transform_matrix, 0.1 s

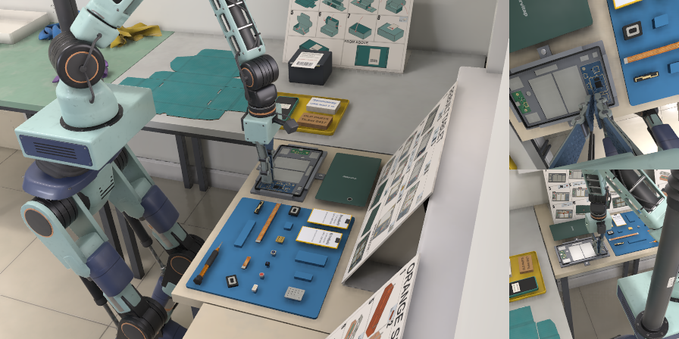R 423 120 811, 0 1 -100, -2 -100 -1, 4. Base. Camera 889 -959 1642, -35 75 -57, 93 37 -8
matrix: 1.000 -0.020 0.001 0.423 -0.020 -1.000 0.012 0.120 0.001 -0.012 -1.000 0.811; gripper: 0.004
base: 0.000 0.000 0.000

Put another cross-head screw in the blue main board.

matrix: 1.000 -0.020 0.001 0.423 -0.020 -1.000 0.011 0.120 0.001 -0.011 -1.000 0.811; gripper: 0.005
